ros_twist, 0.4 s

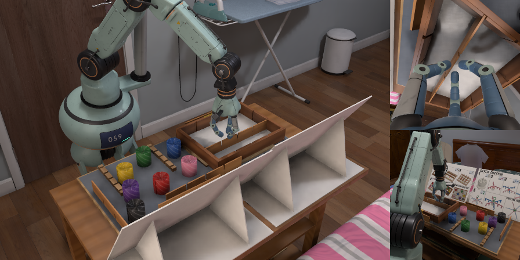R 447 227 83, 2 2 -100, -100 2 -2, 18, tips 0 -17 146, 14 8 147, -15 8 147. Base. Camera 1299 -524 869, -67 48 -56, 59 80 -1

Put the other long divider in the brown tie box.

twist: {linear: {x: 0.032, y: -0.036, z: 0.074}, angular: {x: 0.03, y: -0.07, z: -0.97}}
gripper: {position: 0.018}
thumb: {thumb_x: 0.000, thumb_y: 0.000, thumb_z: 0.000}
index: {index_x: 0.000, index_y: 0.000, index_z: 0.000}
middle: {middle_x: 0.000, middle_y: 0.000, middle_z: 0.000}
cmd_vel: {linear: {x: 0.000, y: 0.000}, angular: {z: 0.000}}
